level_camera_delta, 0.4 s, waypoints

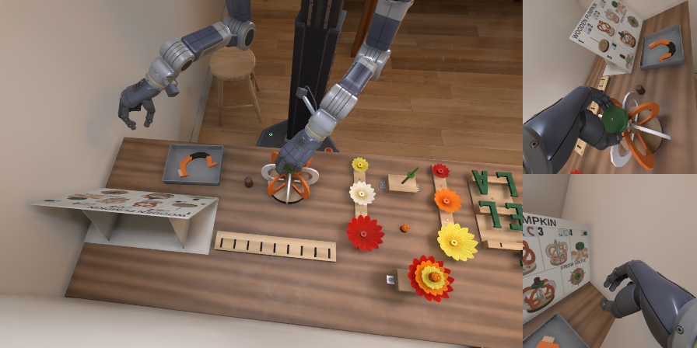R -386 667 492, -24 93 -26, -91 -31 -27, 21, tips 16 29 124, 23 65 126, 7 64 125, -10 40 66, -21 40 59. L 61 740 390, 0 100 0, 82 -1 57, 50, tips 15 -14 124, 24 -80 125, 7 -79 125, -10 -43 56, -22 -42 51. Base. Camera 908, -3 90 43, 100 4 0

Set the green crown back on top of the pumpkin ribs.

R500500500500499501501t500500500i500500500m500501500r500500500l499500499 L500510500500500500486t503464490i498519497m500518495r500501501l500500500
